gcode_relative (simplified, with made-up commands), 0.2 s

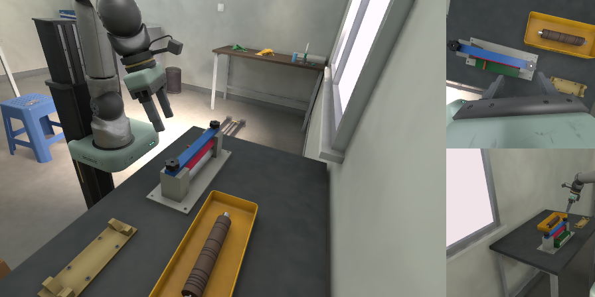R 441 -201 1027, 33 9 -94, 33 -94 3, 72. Camera 738 -616 1270, -27 80 -53, 92 37 10

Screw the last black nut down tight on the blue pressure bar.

G91 G1 X-12.6 Y8.2 Z17.4 A2.7 B-6.1 C-4.2 S74.6
